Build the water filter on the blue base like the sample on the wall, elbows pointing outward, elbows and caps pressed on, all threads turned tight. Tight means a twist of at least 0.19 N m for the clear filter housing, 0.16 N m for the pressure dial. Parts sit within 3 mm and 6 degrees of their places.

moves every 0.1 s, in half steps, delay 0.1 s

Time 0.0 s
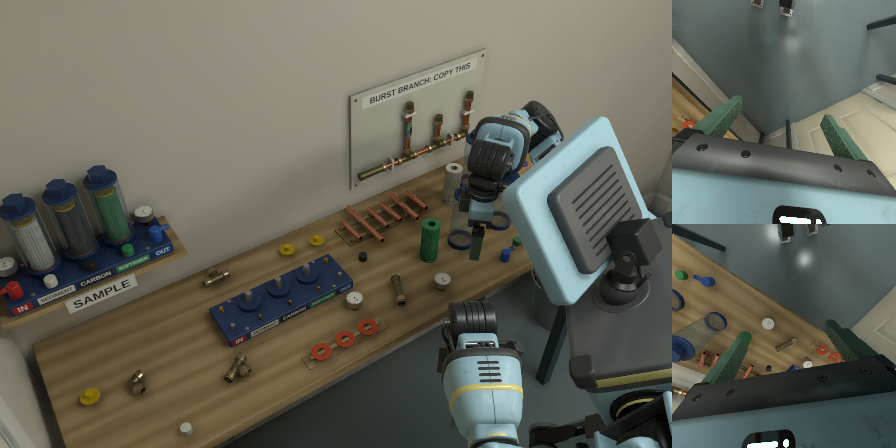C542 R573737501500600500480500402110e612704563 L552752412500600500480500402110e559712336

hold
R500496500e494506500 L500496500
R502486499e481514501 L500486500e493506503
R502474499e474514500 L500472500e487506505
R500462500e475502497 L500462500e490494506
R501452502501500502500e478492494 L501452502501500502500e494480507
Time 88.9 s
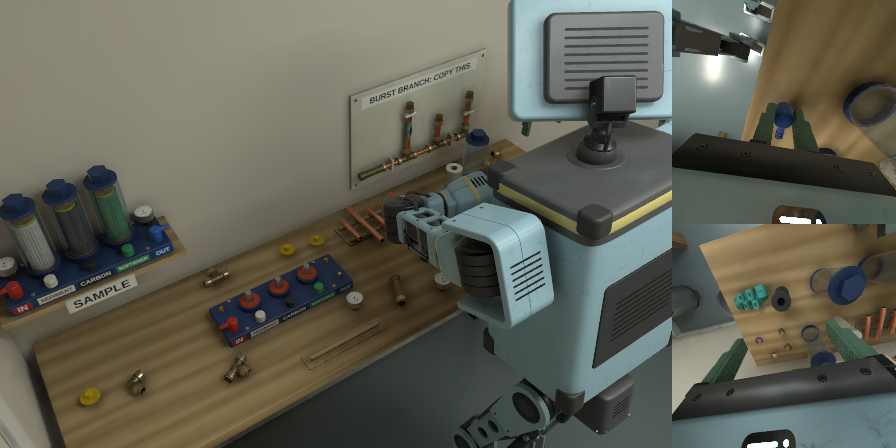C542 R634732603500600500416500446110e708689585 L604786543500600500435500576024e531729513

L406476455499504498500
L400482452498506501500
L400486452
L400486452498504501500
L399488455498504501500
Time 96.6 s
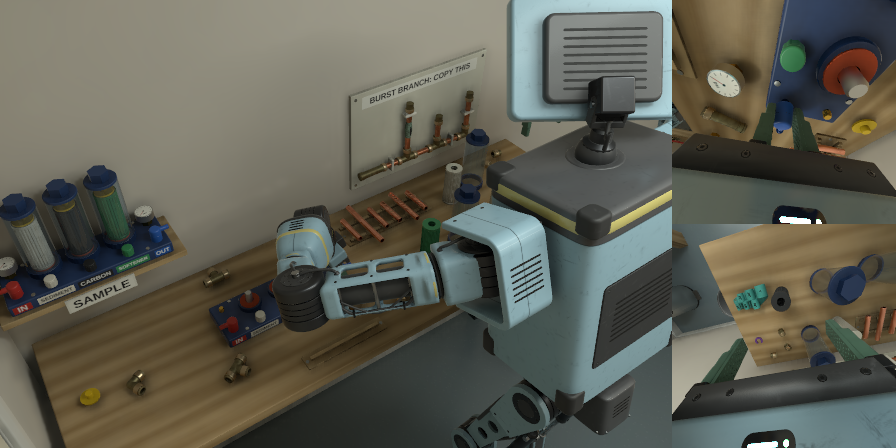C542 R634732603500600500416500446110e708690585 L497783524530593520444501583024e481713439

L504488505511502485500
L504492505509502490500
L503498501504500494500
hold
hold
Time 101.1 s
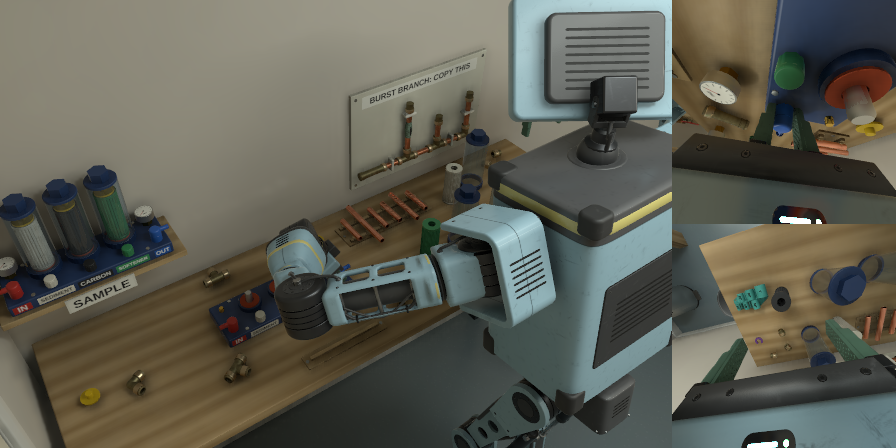C542 R634733603500600500416500446110e708689585 L497786524542587527445500584024e482715437

hold
hold
hold
L500508504499500503500
L500510504497498503500
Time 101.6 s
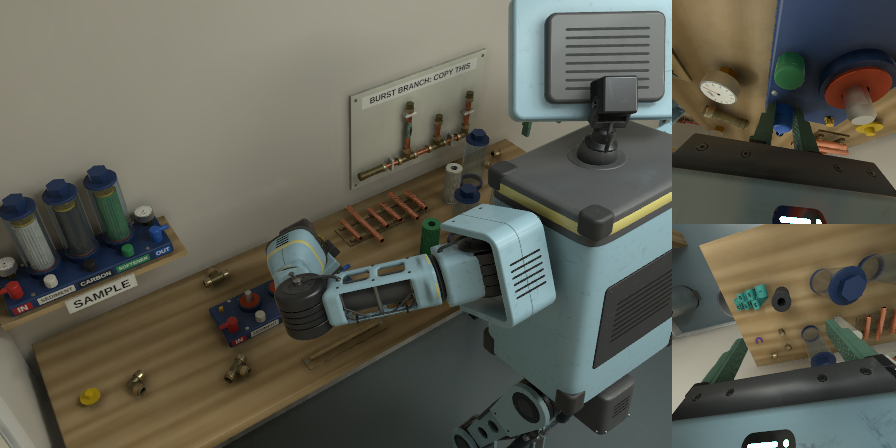C542 R634732603500600500416500446110e708689584 L497786524542587527445500584024e482715437

R498504501 L500508504
L500504504
L500502504499500503500
L500500504
hold
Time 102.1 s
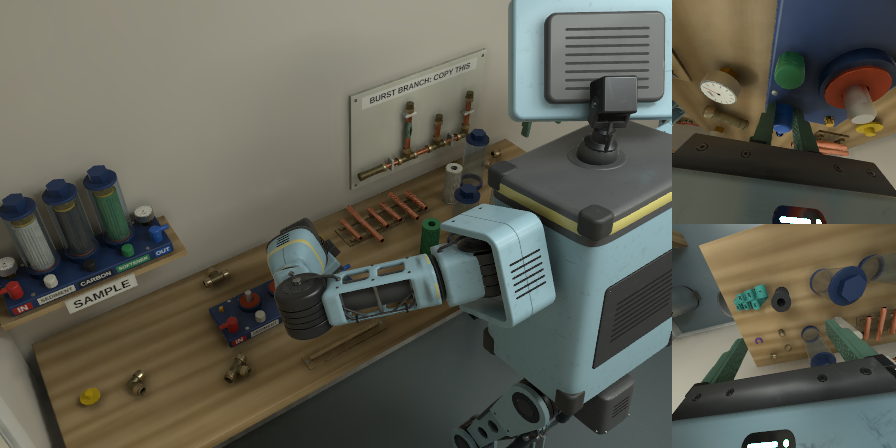C542 R634733603500600500416500446110e708689585 L497786524541587527445500584024e482715437

hold
L500500504499498503514
hold
L502500504
hold
hold
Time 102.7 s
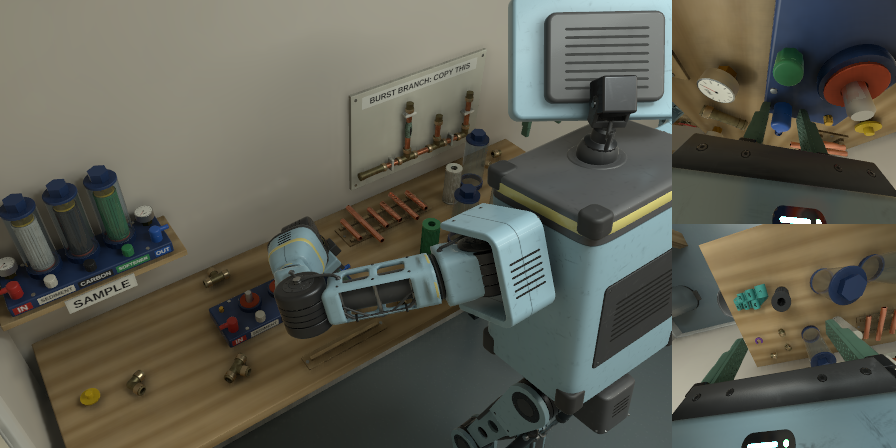C542 R634733604500600500416500446110e708689585 L497786525540588527445500583038e482715437

hold
L500480500
L500458500500498500518
L502448495497486503500
L505452487492472508500
L511472478488454514500
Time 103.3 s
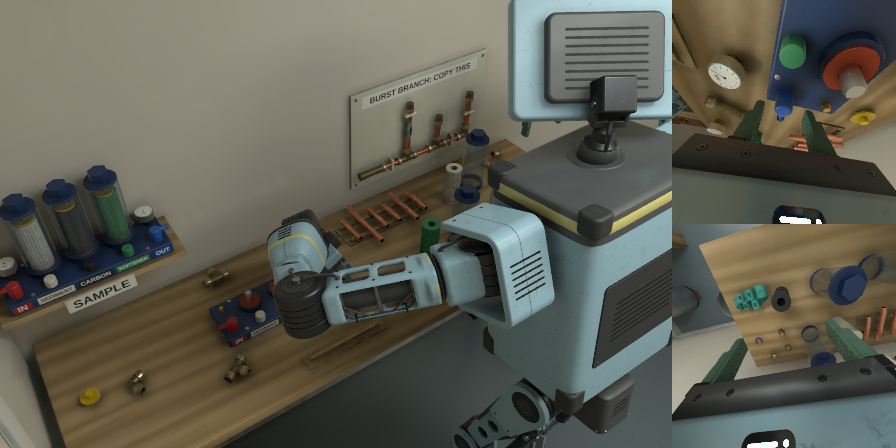C542 R634733604500600500416500446110e708689585 L498778524536589528439500579056e481710433

L515492472485440515500
L517500467479434513500
L515500463477430512500
L517500463473428509500e499494507
L520500459472426505500e496496517
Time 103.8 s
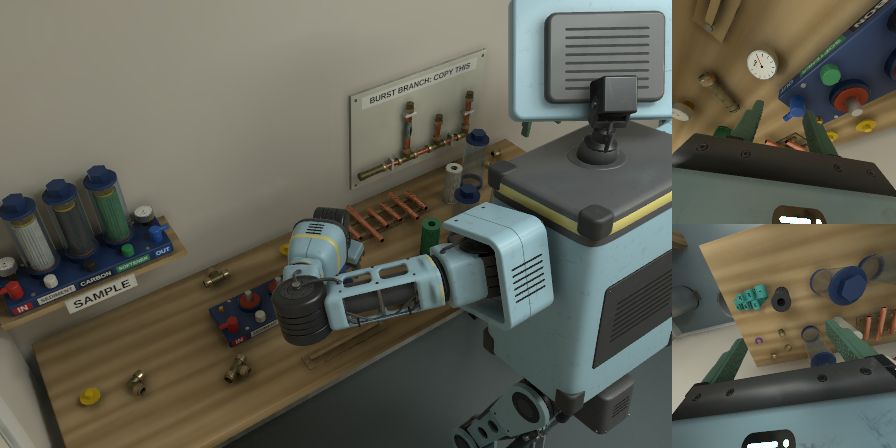C542 R634733603500600500416500446110e708689584 L501775515508597523405500533056e482708429

L521500461473428503500e496500521
L523504460473430498500
L518510471480446498500
L513528479486466497500
L506534489493482499500
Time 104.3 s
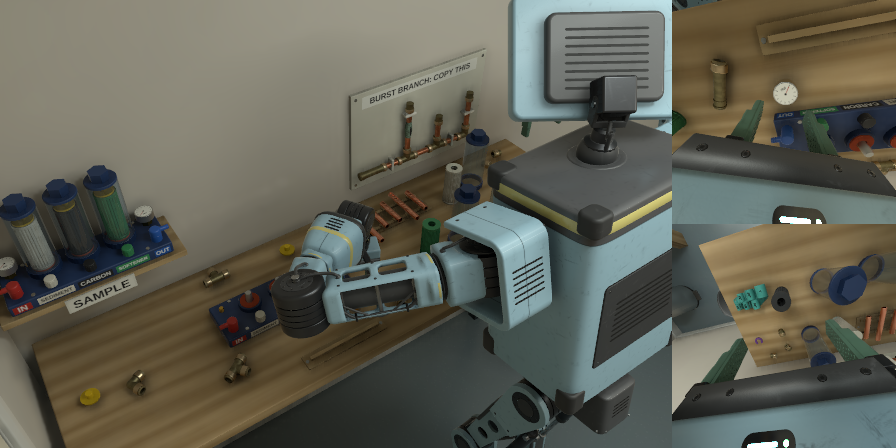C542 R634733603500600500416500446110e708689585 L506777506499600503403500475056e481709433

L502530495
L502520499
L500510500
hold
hold
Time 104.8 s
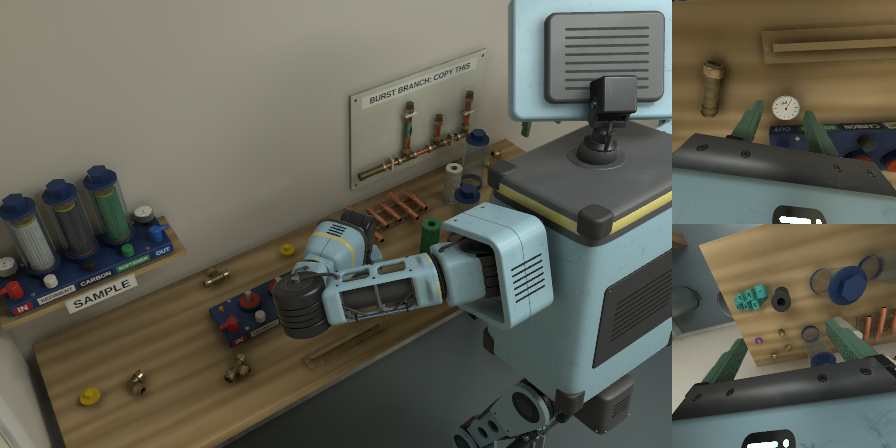C542 R634733603500600500416500446110e708689585 L507783505500600501405500470056e481711434

L500502500
hold
hold
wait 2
L496516502497500499500
L493534503
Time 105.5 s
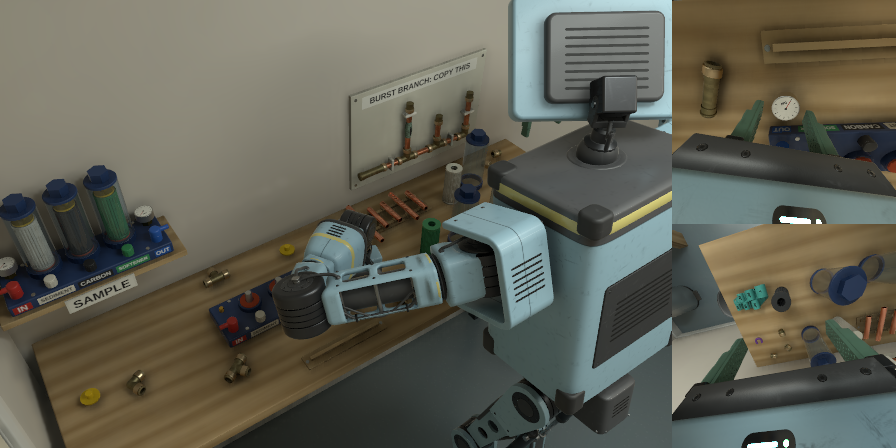C542 R634733603500600500416500446110e708689585 L507783505500600501405500470056e481712434

L496540502
L500536500
L500522500
hold
hold
